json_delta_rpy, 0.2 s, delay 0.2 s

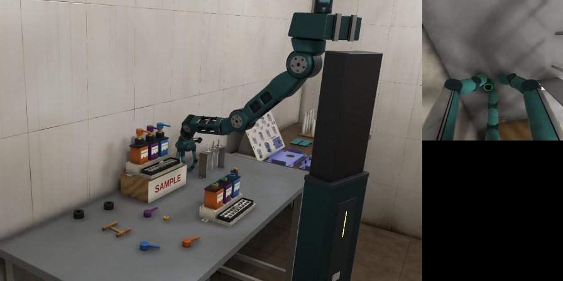R 617 107 16, 0 0 -100, -92 40 0, 27, tips 0 -22 153, 19 11 153, -19 11 152. Base. Camera -895 1267 702, 73 -63 -28, -64 -76 6

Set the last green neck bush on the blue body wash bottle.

{"arm": {"grip": 0.12, "thumb": {"thumb_x": 0.0, "thumb_y": -0.1, "thumb_z": -0.9}, "index": {"index_x": -0.7, "index_y": -0.6, "index_z": -1.0}, "middle": {"middle_x": 1.1, "middle_y": -1.2, "middle_z": -0.9}}}
